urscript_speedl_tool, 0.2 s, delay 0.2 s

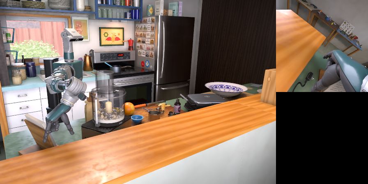R -332 436 839, 5 100 -8, -78 0 -62, 70, tips 15 -11 123, 15 104 124, 6 44 74, -10 40 66, -21 39 60. Base. Camera 612, 0 27 96, 100 -1 0

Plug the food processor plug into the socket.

speedl(in_tool([-0.013, 0.008, 0.142, 0.01, -0.10, -0.01]), a=5)
rq_move(130)
set_thumb([-0.001, 0.009, 0.001])
set_index([0.000, -0.026, 0.001])
set_middle([0.000, 0.000, 0.000])
set_ring([0.000, 0.000, 0.000])
set_little([0.000, 0.000, 0.000])
set_base([0.000, 0.000, 0.00])
